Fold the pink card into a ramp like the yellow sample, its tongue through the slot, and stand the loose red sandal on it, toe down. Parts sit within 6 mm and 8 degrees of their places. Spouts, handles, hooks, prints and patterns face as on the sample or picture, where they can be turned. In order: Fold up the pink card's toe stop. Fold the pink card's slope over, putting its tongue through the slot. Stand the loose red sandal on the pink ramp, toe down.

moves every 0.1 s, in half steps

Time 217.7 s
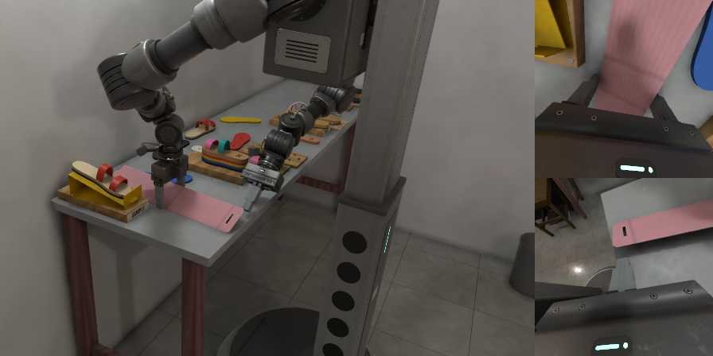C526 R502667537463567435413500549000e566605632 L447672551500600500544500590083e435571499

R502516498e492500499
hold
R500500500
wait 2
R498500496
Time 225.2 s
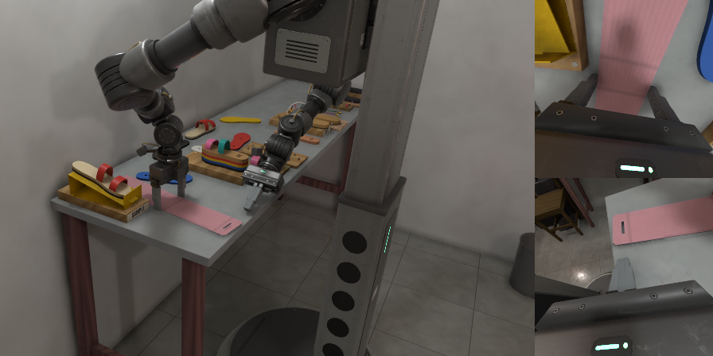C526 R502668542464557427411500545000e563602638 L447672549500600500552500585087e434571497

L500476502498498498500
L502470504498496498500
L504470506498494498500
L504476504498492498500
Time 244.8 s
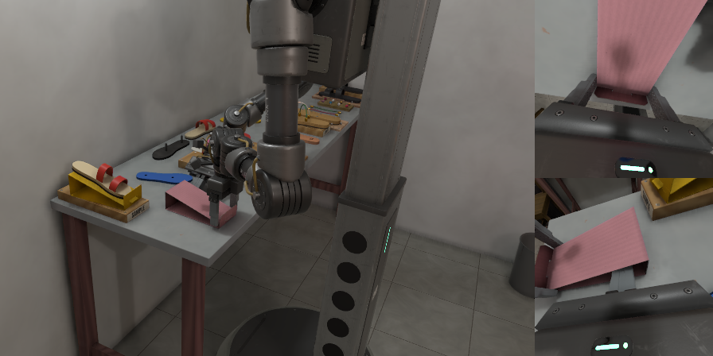C526 R460670550463559428411500545000e530597630 L487669531499600500544500590088e519609461

hold
hold
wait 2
R506524506 L498496500
R506522506 L496492500
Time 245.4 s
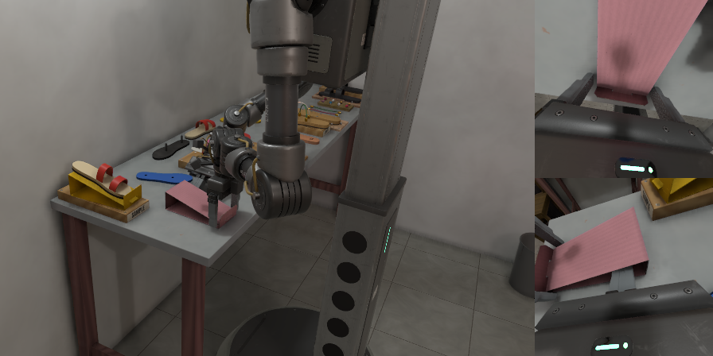C526 R460670550464559428411500545000e530597631 L487669531499600500544500590100e519609461

R506514508506502496500 L496480502
R509504511506506496500 L496464502502500502500
R511490519504512496500 L494444502504500506500
R514474527504518498500 L494426502505500510500e471496478
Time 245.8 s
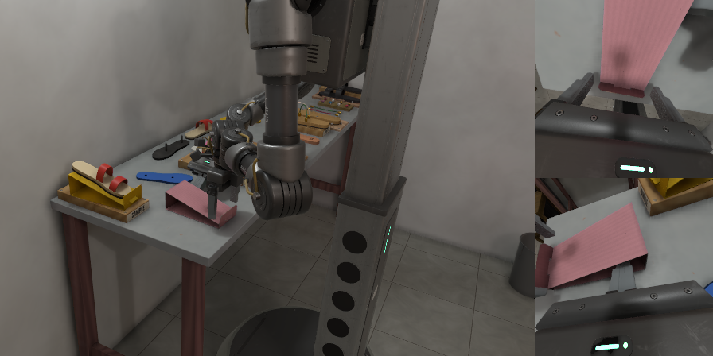C526 R461669552462561431413501549000e533597633 L486662531498600501544500590100e520609460

R516456535502522500500 L490414499505498514500e458496475
R521444543500520500500 L483410489505498516500
R521430545500516500500 L468420474505494518500
R521414543500510500500e542478555 L449438455505490516500
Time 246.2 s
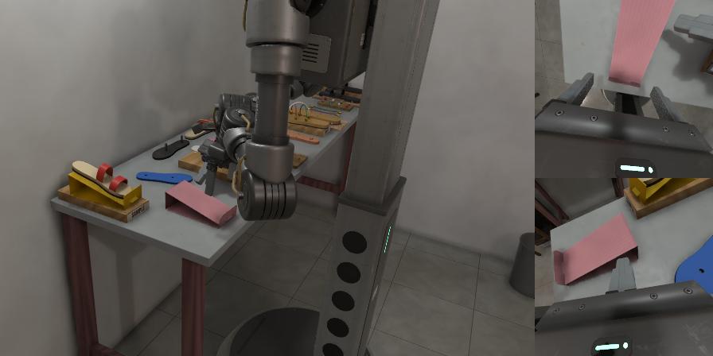C526 R465657561453562437420500560000e544596643 L483643529486599505542501591100e511608454

R515406545500506498500 L430460436505484516500
R508408556502508494500 L415478421503482518500
R501422574501514488534 L406490414503480520500
R492440597503524482500 L402496410505480520500
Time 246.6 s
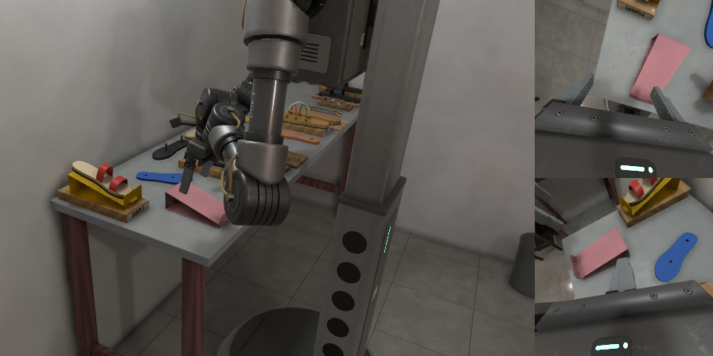C526 R467639573451565442425503566000e548588656 L466637514473596506530503595100e507603440

R487460617505530478500 L404500410505480520500
R486472633506536474500 L402504410505480520500
R486482633506536476500 L413506421505482518500
R486486623505534480500 L430506438505486516500
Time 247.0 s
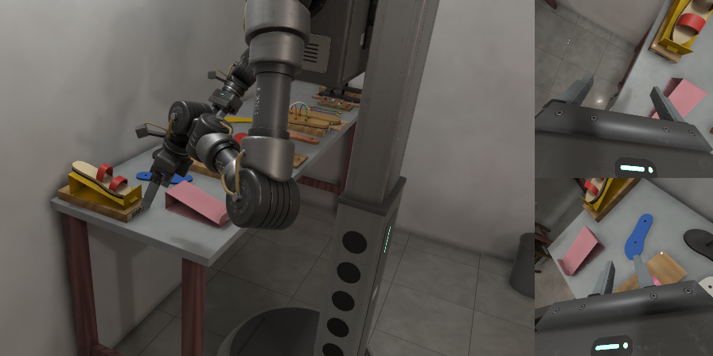C526 R464632599450575457445511583034e548576668 L447638496461592505517501599100e512597430

R489492611505532482500 L443504452505488514500e576530567
R490494595505528484500 L450498471503492512500e601548632
R493498581505524488500 L471502478501494508500e614544681
R492500571503520490500 L489508479498496502500e590528687
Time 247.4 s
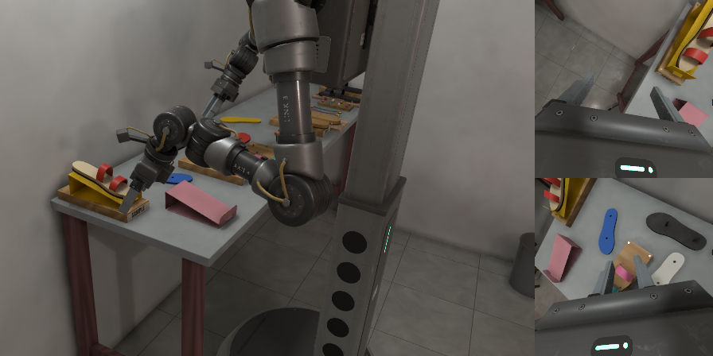C526 R462630617451581468463514592034e549568674 L437637489454588505511500599100e532606456

R494500567503520492500 L499510482e550512663
R491500581505524490500 L501510488e521502617
R489504611507534488500 L504506494e510498556
R487506635507542486500 Le503500512
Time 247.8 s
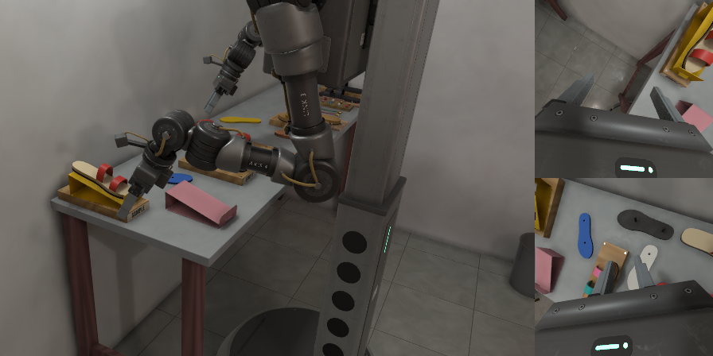C526 R460630638453586481484512598034e549563677 L437639486453588504510500600100e538607481

R487510643509546487500
R487514645509546489500
R485518647509548489500
R487526637509544491500
